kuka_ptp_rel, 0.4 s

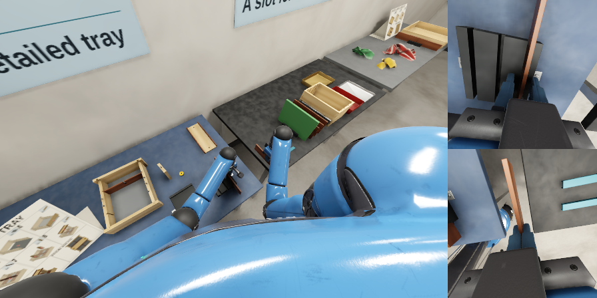R joints 28 3 112 2 -114 -44, 404 -381 127, 3 1 -100, 29 -96 -1, 5. L joints -47 22 71 0 -94 65, 417 -144 47, 1 0 -100, 30 -95 0, 30. Torso joints 763. Base. Camera 96 -21 855, 51 -17 -84, -31 -95 0

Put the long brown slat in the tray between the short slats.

R: GRIP(0.1)
L: PTP_REL {A1 0.02, A2 0.07, A3 -0.04, A4 0.00, A5 -0.12, A6 -0.02}
L: GRIP(0.2)
